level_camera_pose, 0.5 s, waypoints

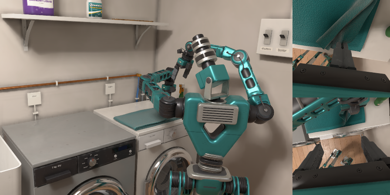R 220 292 1652, -24 93 29, 77 0 64, 94. L 170 499 1807, -4 100 5, 77 0 64, 4. Camera 627, 1 26 97, 100 -4 0
R555573663476593529577500564094 L542625702496600505577500564004

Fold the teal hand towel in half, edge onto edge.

L519608693489598514576499565002
